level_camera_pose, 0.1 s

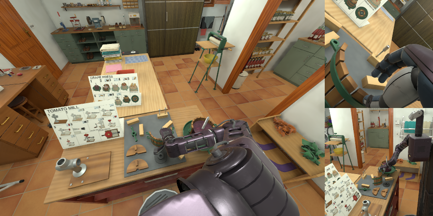R 3 612 320, -5 97 24, -23 -24 94, 28, tips 13 19 105, 20 59 105, 5 60 105, -8 34 55, -18 33 50. Base. Camera 1611, 0 74 68, 100 0 0
R501653330495597524477476594028t500500500i500500500m500500500r500500500l500500500 B500500500

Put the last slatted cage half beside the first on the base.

R500659330495597524477476594028l500500499
